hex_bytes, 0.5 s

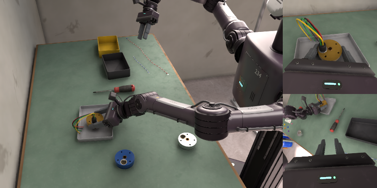R 14 595 1171, -24 72 -65, -63 40 67, 29. L -184 791 798, -87 48 12, 14 1 99, 72. Camera 815, 1 63 78, 100 -1 0

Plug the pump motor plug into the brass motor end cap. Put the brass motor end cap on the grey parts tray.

7FC7FE7FC800800800BD47ED8048197FF800800341
